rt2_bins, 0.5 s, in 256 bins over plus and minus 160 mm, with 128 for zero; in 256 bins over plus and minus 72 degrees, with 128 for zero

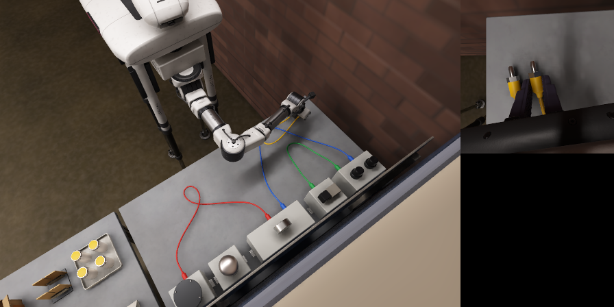R 533 440 17, -10 43 -90, 98 21 0, 17. Base. Camera 1042 -269 1177, -40 22 -89, 55 83 -5

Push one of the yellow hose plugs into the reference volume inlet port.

0 128 125 151 128 128 125 255 128 128 128
